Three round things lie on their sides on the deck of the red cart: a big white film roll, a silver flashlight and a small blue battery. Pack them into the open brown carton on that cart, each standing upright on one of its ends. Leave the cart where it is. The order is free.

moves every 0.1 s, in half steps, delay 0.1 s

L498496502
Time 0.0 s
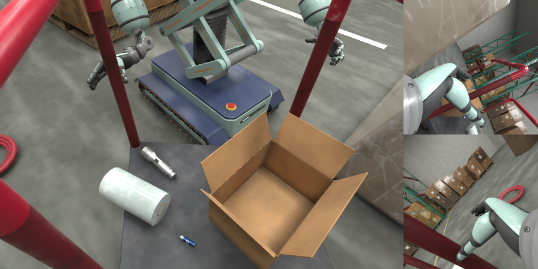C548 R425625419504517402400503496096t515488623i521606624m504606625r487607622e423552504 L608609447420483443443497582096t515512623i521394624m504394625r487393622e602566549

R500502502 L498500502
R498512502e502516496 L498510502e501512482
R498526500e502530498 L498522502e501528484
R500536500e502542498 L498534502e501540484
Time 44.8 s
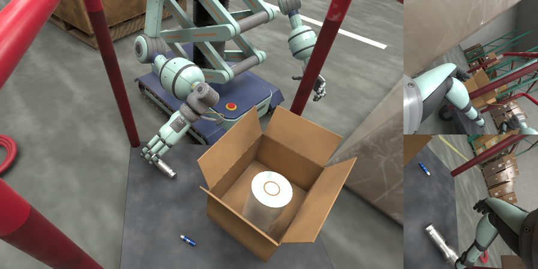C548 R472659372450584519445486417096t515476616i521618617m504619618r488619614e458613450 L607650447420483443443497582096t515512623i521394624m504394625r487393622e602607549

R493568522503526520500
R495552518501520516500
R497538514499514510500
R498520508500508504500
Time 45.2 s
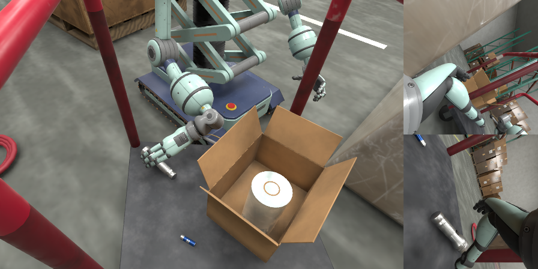C548 R470671376444578528435480427096t515476616i521618617m504619618r488619614e468614448 L607650447420483443443497582096t515512623i521394624m504394625r487393622e602607549

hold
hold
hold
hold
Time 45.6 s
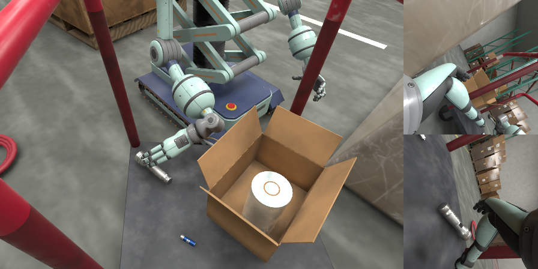C548 R471672376444577529434479428096t515476616i521618617m504619618r488619614e469613447 L607650447420483443443497582096t515512623i521394624m504394625r487393622e602607549

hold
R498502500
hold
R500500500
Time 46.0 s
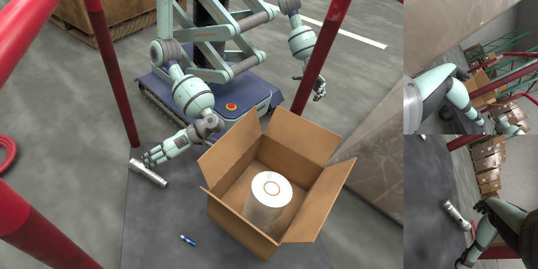C548 R470672376444577529434479428096t515476616i521618617m504619618r488619614e469613447 L607650447420483443443497582096t515512623i521394624m504394625r487393622e602607549

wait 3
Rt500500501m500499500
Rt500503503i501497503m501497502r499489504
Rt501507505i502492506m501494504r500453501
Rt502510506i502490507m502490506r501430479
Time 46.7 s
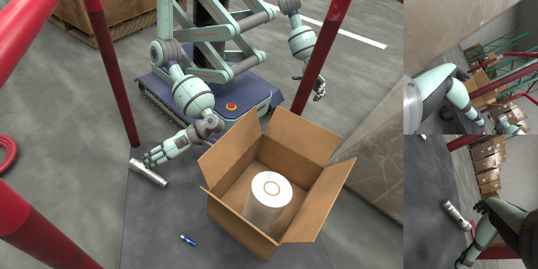C548 R470672376444577529434480428096t515477618i522617618m504617619r487612616e469613447 L607650447420483443443497582096t515512623i521394624m504394625r487393622e602607549

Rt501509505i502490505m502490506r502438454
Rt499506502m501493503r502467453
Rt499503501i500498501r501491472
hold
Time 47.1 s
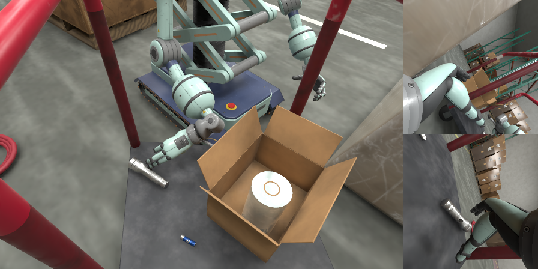C548 R470672376444577529434480428096t515487622i524606624m506606625r490540570e469613447 L607650447420483443443497582096t515512623i521394624m504394625r487393622e602607549

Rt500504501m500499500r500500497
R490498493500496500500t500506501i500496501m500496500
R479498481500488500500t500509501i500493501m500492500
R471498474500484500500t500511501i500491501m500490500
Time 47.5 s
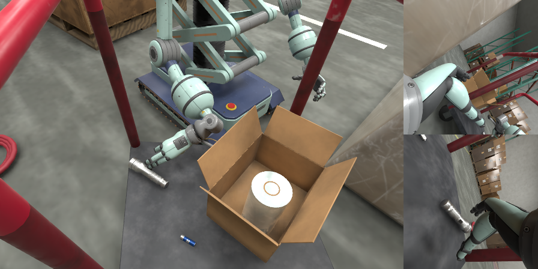C548 R468672374442577527437479425095t515492624i523602625m506602625r490540567e467613447 L607650447420483443443497582096t515512623i521394624m504394625r487393622e602607549

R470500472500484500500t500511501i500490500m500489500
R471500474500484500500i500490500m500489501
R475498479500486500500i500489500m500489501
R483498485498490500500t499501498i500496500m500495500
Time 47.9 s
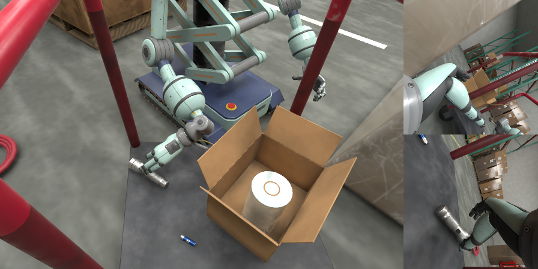C548 R462673368439577520447480418069t516504625i523589626m506588626r490540567e461612446 L607650447420483443443497582096t515512623i521394624m504394625r487393622e602607549

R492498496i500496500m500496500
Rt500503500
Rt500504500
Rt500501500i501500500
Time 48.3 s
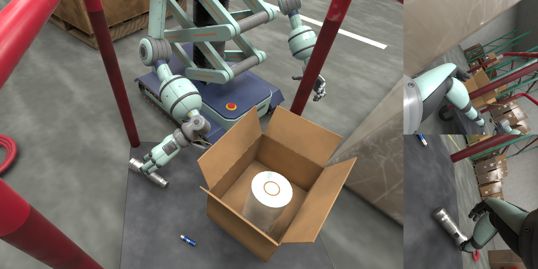C548 R461673367439577519448479417064t515506625i523585626m506584626r490540567e460612446 L607650447420483443443497582096t515512623i521394624m504394625r487393622e602607549

Rt500508500i500496500m500496499r500500498
Rt500501500i500499500m500500499r500500499
Rt500503500i500498500m500499500
R500500502t500499500i500501500m500502501
Rt500499500i500501500
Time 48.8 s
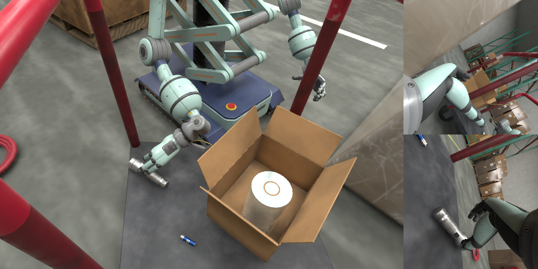C548 R461673367439577519448479417058t515510625i524583626m506583625r490540565e460612446 L607650447420483443443497582096t515512623i521394624m504394625r487393622e602607549

R500498502m500501500
hold
R498502502
R494518502500502500500
R492534502
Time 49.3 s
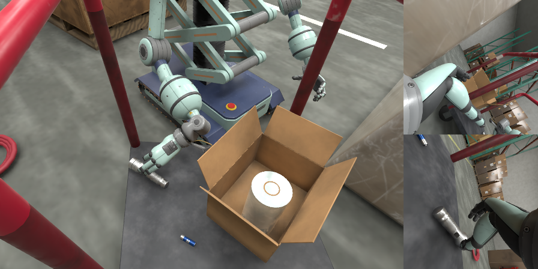C548 R461674367439577519448479417060t515509625i524584626m506584625r490540566e461612446 L607650447420483443443497582096t515512623i521394624m504394625r487393622e602607549

R492536502500502500500
R492530502
R494526502500502498500
R496522504
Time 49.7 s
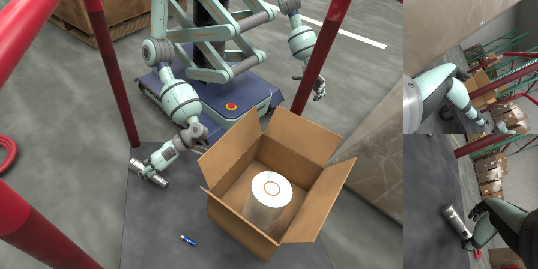C548 R459680367439577520447479418060t515509625i524584626m506584625r490540566e463612445 L607650447420483443443497582096t515512623i521394624m504394625r487393622e602607549

R496518502
R496512502
R498506502
hold
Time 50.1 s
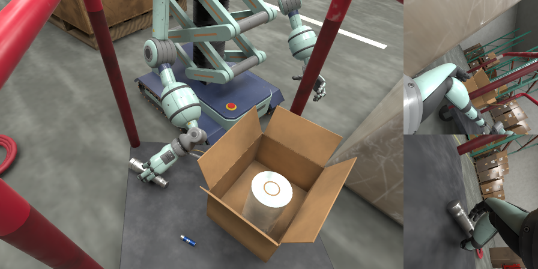C548 R459685368440577521446480418060t515509625i524584626m506584625r490540566e465612443 L607650447420483443443497582096t515512623i521394624m504394625r487393622e602607549

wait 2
Rt500503500i500496500m500496500
Rt500504500i500495500m500495500
Rt500504500m500495500
Rt500504500i500495500m500495500
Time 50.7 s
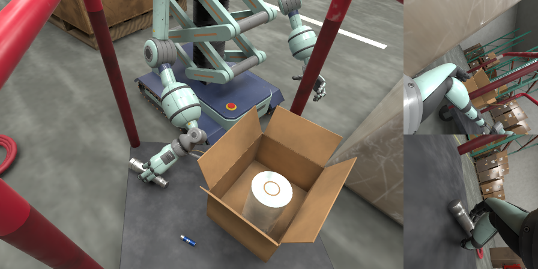C548 R459685368440577520446480418053t515512625i524580626m506580625r490540566e465612443 L607650447420483443443497582096t515512623i521394624m504394625r487393622e602607549

Rt500504500i500495500m500495500
Rt500504500i500495500m500495500
Rt500504500i500494500m500495500
Rt500504500i500495500m500495500
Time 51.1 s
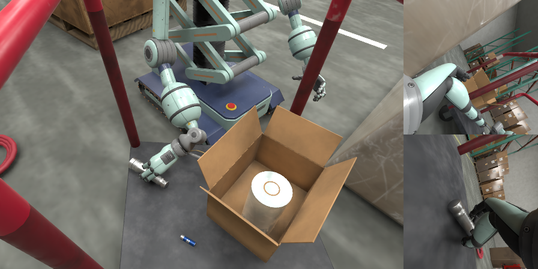C548 R459685368440577520446480418043t515516625i524574626m506574625r490540566e465612443 L607650447420483443443497582096t515512623i521394624m504394625r487393622e602607549

Rt500505500i500494500m500495500
Rt500505500i500499500m500495500
Rt500505500i500501500m500495500
Rt500505500m500495500
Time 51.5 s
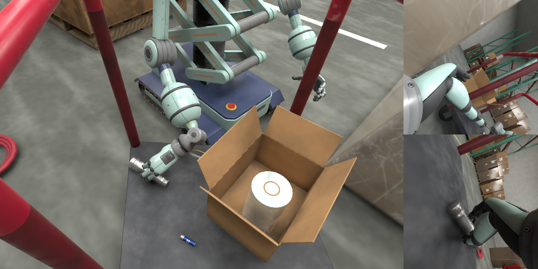C548 R459685367440577520446480418032t515523625i524570626m506568626r490540566e465612443 L607650447420483443443497582096t515512623i521394624m504394625r487393622e602607549

Rt500505500m501500500
Rt500506500
Rt500507498i500495499m500496498
R498498500t501517495i499490498m499488496r500500498
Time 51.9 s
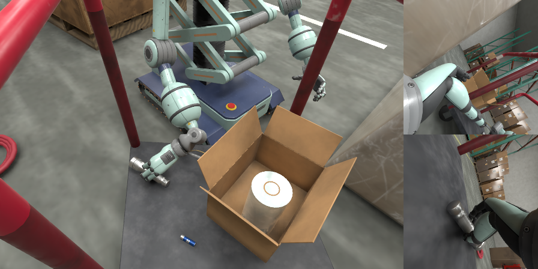C548 R459685368440577520446480418028t516527625i524571626m507568626r490540566e465612443 L607650447420483443443497582096t515512623i521394624m504394625r487393622e602607549

Rt502526490i498485496m499482493r500500497
Rt502528489i498486496m499482493
Rt502529489m499482493r500500497
Rr500500497
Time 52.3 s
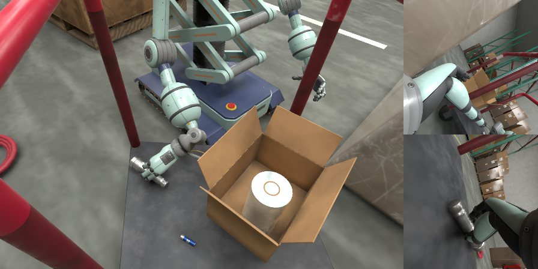C548 R458685367440577520446480418023t516529624i523567625m506566625r490540562e465612443 L607650447420483443443497582096t515512623i521394624m504394625r487393622e602607549

hold
Ri499487496r500501497
hold
hold
Rr500501498
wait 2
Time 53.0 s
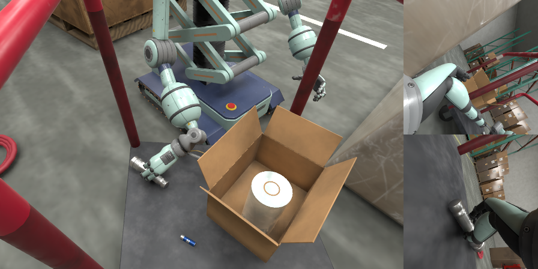C548 R458685367440577520446480418022t516529624i523567625m505565625r490542558e465612443 L607650447420483443443497582096t515512623i521394624m504394625r487393622e602607549

R500480502t501528489r500501499
R500464502496502498500e486498501
R498456498485506489500
R500456496475510481500
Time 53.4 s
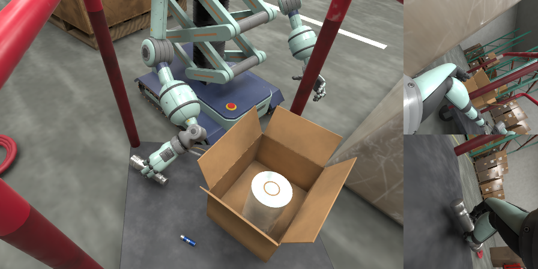C548 R459680367443580518444478420022t517529624i523566625m505565626r490543556e460612446 L607650447420483443443497582096t515512623i521394624m504394625r487393622e602607549

R502458492465512474500
R505460488462512470500
R505462486460512468500t499528489
R507464484460514468500
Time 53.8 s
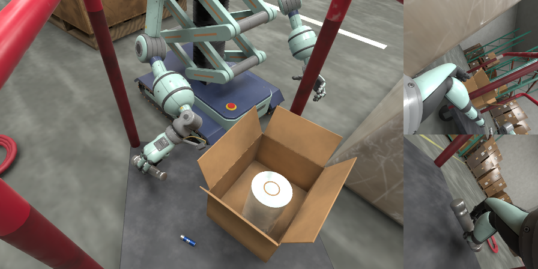C548 R460673365461592501433472431022t517529624i523566625m505565626r490543556e456613452 L607650447420483443443497582096t515512623i521394624m504394625r487393622e602607549

R509468483462514470500
R509470483460514470500
R509474483460514470500e501504518
R507478482460514470500e501504516
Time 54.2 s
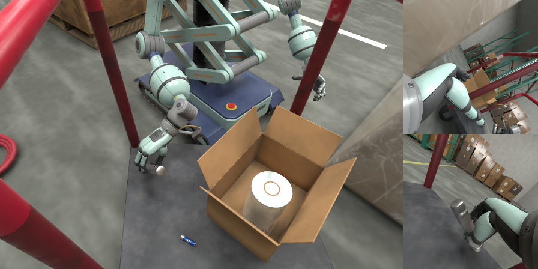C548 R463667360483596476419473448022t516529624i523566625m505565626r490543556e454614459 L607650447420483443443497582096t515512623i521394624m504394625r487393622e602607549

R509482481460514468500e509504517
R509486484460514468500e513504517
R511490483460512470500e500500506
R509496484460512470500e496500500
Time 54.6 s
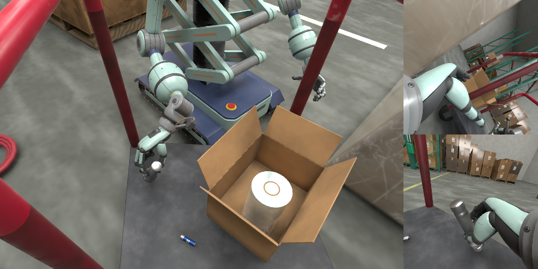C548 R466663355502586449409481464022t515529624i523566625m505565626r490543556e454614464 L607650447420483443443497582096t515512623i521394624m504394625r487393622e602607549

R507498486462512472500e508502502
R507500490467512474500e508502498
R506502492473510478500e499498490
R502502494477508483500e501500490
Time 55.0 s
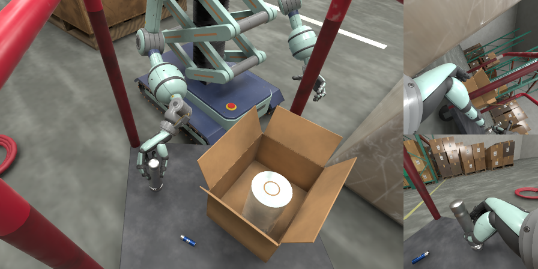C548 R468663351513568428403493476022t515529624i523566625m505565626r490543556e453614466 L607650447420483443443497582096t515512623i521394624m504394625r487393622e602607549

R500504498483506487500
R500506500489504489500
R500512502492502494500
R500518502
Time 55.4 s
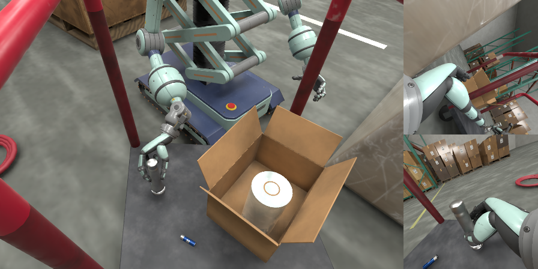C548 R469664350516558420402500480022t515529624i523566625m505565626r490543556e453615466 L607650447420483443443497582096t515512623i521394624m504394625r487393622e602607549

R500518500
R498512500
R498506502
hold
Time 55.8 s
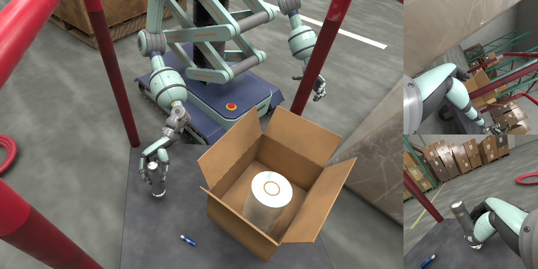C548 R469668350516558420402500480022t515529624i523566625m505565626r490543556e454615466 L607650447420483443443497582096t515512623i521394624m504394625r487393622e602607549

hold
hold
R500502502
R500506502
R500506500
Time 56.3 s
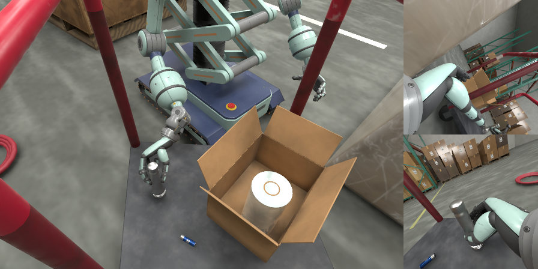C548 R469669350516558420402500480022t515529624i523566625m505565626r490543556e455615465 L607650447420483443443497582096t515512623i521394624m504394625r487393622e602607549

R498502500
hold
hold
R500498500
hold
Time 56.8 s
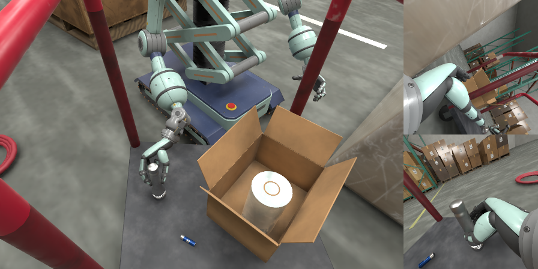C548 R469670350516558420402500480022t515529624i523566625m505565626r490543556e455615465 L607650447420483443443497582096t515512623i521394624m504394625r487393622e602607549

Rt500522493i499491498m500486494
Rt500508498i500497499m500495498
Rt500499500i500501500m500501500
hold
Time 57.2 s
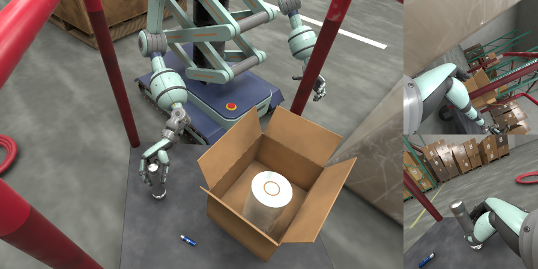C548 R469670350516558420402500480023t515528624i523566625m505566626r490543556e455615465 L607650447420483443443497582096t515512623i521394624m504394625r487393622e602607549

Ri500501500
Rt501500500i500501500m500501500
Rt501498500i500503500m500503500
Rt501493499i500507500m500507499r500499503
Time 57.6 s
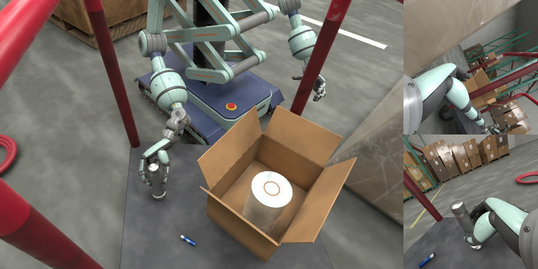C548 R469670350516558420402500480027t515526624i524568625m505568626r490543556e455615465 L607650447420483443443497582096t515512623i521394624m504394625r487393622e602607549

Rt500490499i500510500m501509499r500498506
Rt500489500i500512500m501510499r500497507
Rt500492500m501508500r500499505
Rr500500504
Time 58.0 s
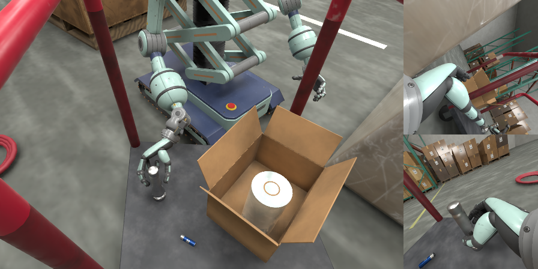C548 R469670350516558420402500480046t515517624i524578625m506577625r490541562e455615465 L607650447420483443443497582096t515512623i521394624m504394625r487393622e602607549

Rt500498500i500500501
Ri500499500
R500496502
R500478504
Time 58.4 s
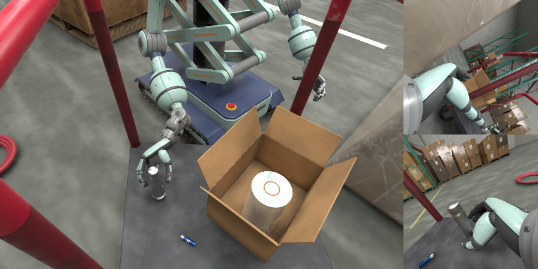C548 R469670350516558420402500480055t515512624i524582626m506582625r490541565e455615465 L607650447420483443443497582096t515512623i521394624m504394625r487393622e602607549

R500458504504502500500
R500446502518506501500e499498490
R500448500534508502500
R502456498544510503500
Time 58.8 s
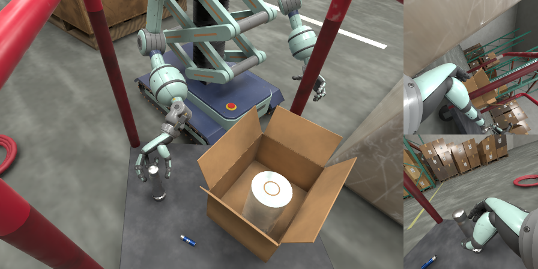C548 R469663350514562423402500482054t515512624i524581625m506582625r490541565e454615466 L607650448420483443443497582096t515512623i521394624m504394625r487393622e602607549

R504470498548512505500
R504480496546512505500
R504486494544510503500
R502490496538508502500
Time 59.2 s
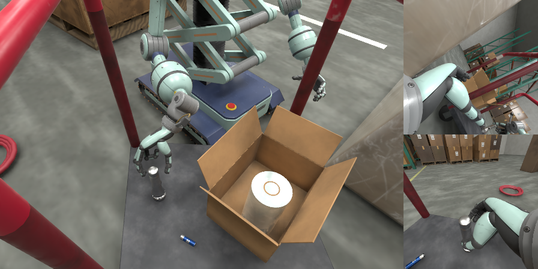C548 R469656351506585447400502491054t515512624i524581625m506582625r490541565e459614456 L607650447420483443443497582096t515512623i521394624m504394625r487393622e602607549

R500494496532508504500
R500496498526506504500
R500496498522504501500
R500498498518504501500e512486461
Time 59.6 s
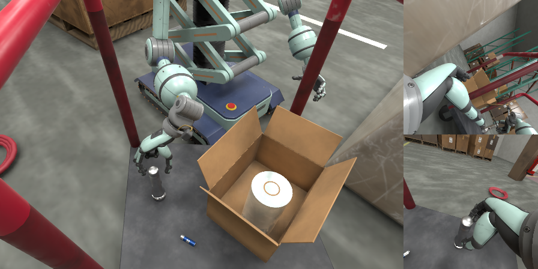C548 R469655350501596472400500497054t515512624i524581625m506582625r490541565e465612443 L607650447420483443443497582096t515512623i521394624m504394625r487393622e602607549

R500498498512504501500
R500498500506502500500
hold
hold
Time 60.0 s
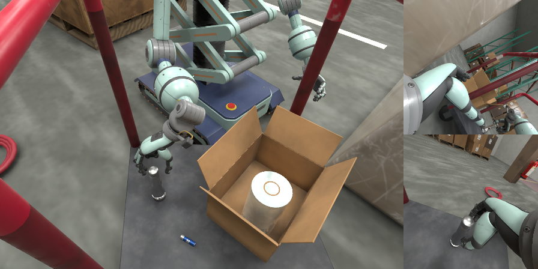C548 R469655350500598479400500499054t515512624i524581625m506582625r490541565e466611440 L607650447420483443443497582096t515512623i521394624m504394625r487393622e602607549

R496498494t500502500i500498500m500498500
R495500490t500501500i500500501m500499500
R497500490t501511499i500495500m500495499
R498500492t500501500i500499500m500499500
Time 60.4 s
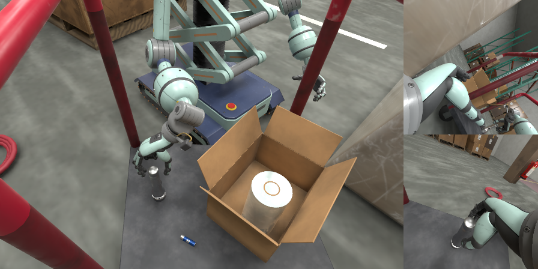C548 R469656349500598479400500499052t515513624i524581626m506580625r490541565e466610439 L607650447420483443443497582096t515512623i521394624m504394625r487393622e602607549

R498498496t500503500i500498500m500498500
Rt500513498i499493499m500493499r500500498
Rt500499500i500499500m500499500r500499501
Rt500497501
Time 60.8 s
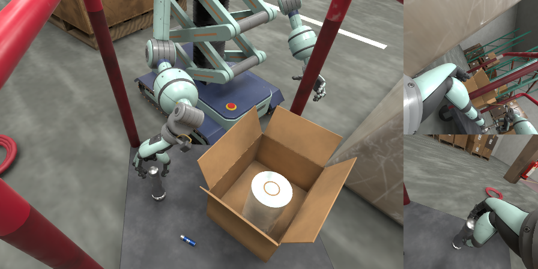C548 R468656348500598479400500499035t515524623i523574625m506574624r490541565e466610438 L607650447420483443443497582096t515512623i521394624m504394625r487393622e602607549

Rt500497501i501500500m500500501
Rt500503500i500496500m500496500
Rt500505500
Rt500504500i500496500m500495500
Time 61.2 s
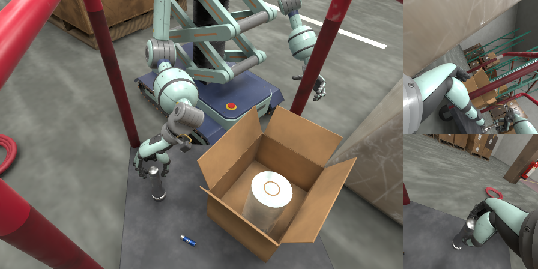C548 R468656348500598479400500499038t515521624i524574625m506574625r490540566e466610438 L607650447420483443443497582096t515512623i521394624m504394625r487393622e602607549

Rt500503500i500496500m500496500
Rt500503500i500496500m500496500
Rt499503500i500496500m500496500
Rt499503500i500496500m500496500
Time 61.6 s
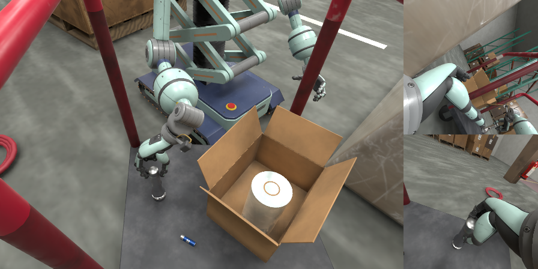C548 R468656348500598479400500499029t516525624i524569625m506569625r490540566e466610438 L607650447420483443443497582096t515512623i521394624m504394625r487393622e602607549

Rt500503500i500496500m500496500
Rt500504500i500501500m500496500
Rt500499500i500501500m500496500
Rt500501500i500499500m501500500
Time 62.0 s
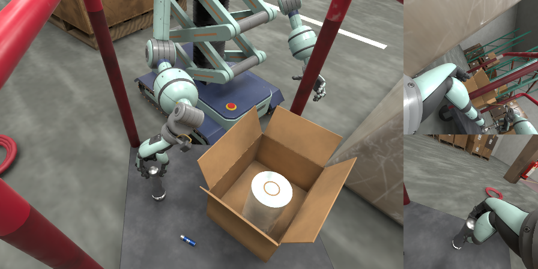C548 R468656348500598479400500499025t515527624i524568625m506565625r490540566e466610438 L607650447420483443443497582096t515512623i521394624m504394625r487393622e602607549

Rt501509498i499494499m500497498r500501498
Rt501517495i499491498m500494497r500500497
Rt501514496i499493498
Rt501515496i499492498m500493498r500500497
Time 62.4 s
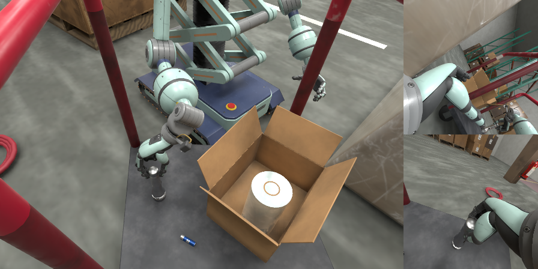C548 R468656348500598479400500499022t515528624i524567625m506564625r490540564e466610438 L607650447420483443443497582096t515512623i521394624m504394625r487393622e602607549

Rt502515496r500500497
hold
Rt502516495m499493497r500501497
Ri499491498
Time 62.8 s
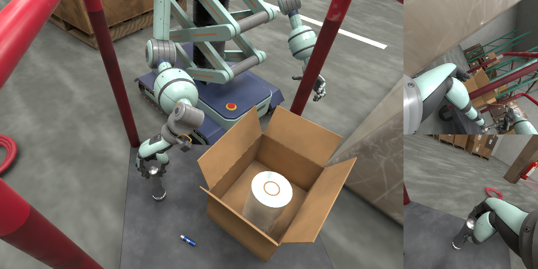C548 R468656348500598479400500499022t515528624i524566625m507564625r490540561e466610438 L607650447420483443443497582096t515512623i521394624m504394625r487393622e602607549

Rt502517495m499492497r500501497
Ri499490497r500501497
Rt502517495
Rt502518495r500501498
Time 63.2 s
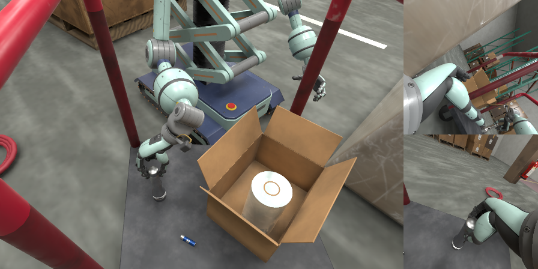C548 R468656348500598479400500499021t515529624i524566625m506563625r490542557e466610438 L607650447420483443443497582096t515512623i521394624m504394625r487393622e602607549

Rr500501499
Rt502519494i498490497m500492497r500501499
Rt503520494
R498494502i498489497
R498486502
R500478500t503521493m500491496
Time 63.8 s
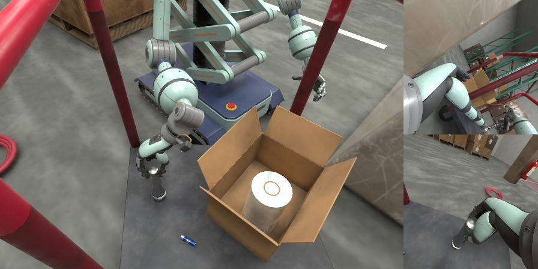C548 R468655348500598479400500499021t515529624i524566625m506563625r490543556e466610438 L607650447420483443443497582096t515512623i521394624m504394625r487393622e602607549

R500472500
R500468500
R500472502
hold
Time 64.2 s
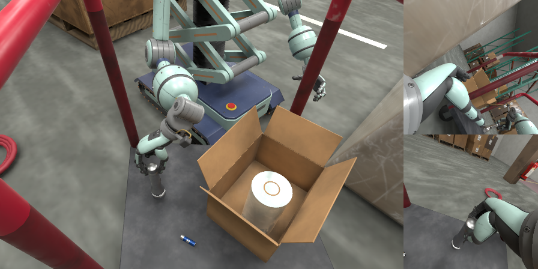C548 R468650348500598479400500499021t515529624i524566625m506564625r490543556e466609438 L607650447420483443443497582096t515512623i521394624m504394625r487393622e602607549

hold
hold
R505472488496496500500
R516446475494488502500
